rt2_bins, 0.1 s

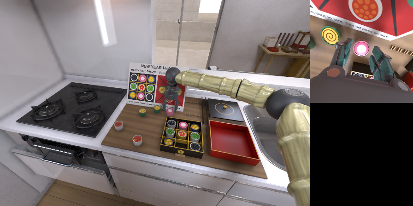R 838 -1 76, 0 0 -100, -9 -100 0, 58. Base. Camera 136 10 653, 78 10 -61, 13 -99 0

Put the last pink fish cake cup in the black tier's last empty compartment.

0 128 128 123 128 128 128 123 128 128 128
